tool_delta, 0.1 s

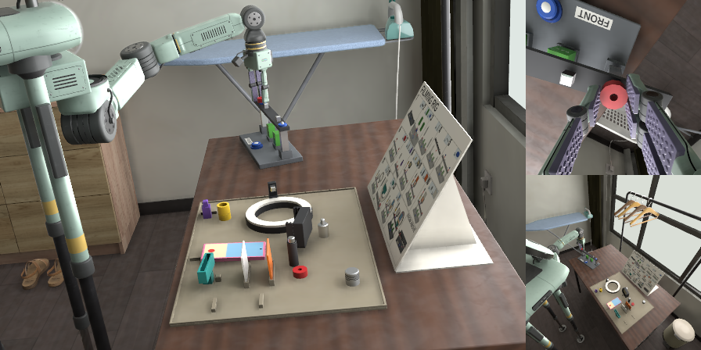R -71 580 2092, 0 100 0, -53 0 85, 28. Base. Camera 1497, -4 38 93, 99 11 0

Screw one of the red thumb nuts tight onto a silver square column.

R500500500500500510515 B500500500
